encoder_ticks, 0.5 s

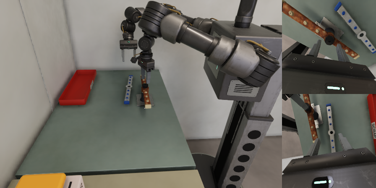R joints 106 36 -105 79 -70 38 -141, 589 -228 1046, -9 48 -87, 98 19 0, 61. L joints 112 -10 -108 90 -68 21 -136, 465 -63 995, 1 0 -100, 55 -84 0, 51. Torso joints 731. Base. Camera 383 857 1442, 10 -85 -51, -99 -12 1
3259,2457,858,2942,1253,2482,439,61,3321,1935,819,3068,1273,2290,497,51,731,0,0,2048

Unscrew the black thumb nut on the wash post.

3258,2457,858,2943,1253,2481,440,61,3290,1927,799,3053,1287,2270,490,47,731,0,0,2048
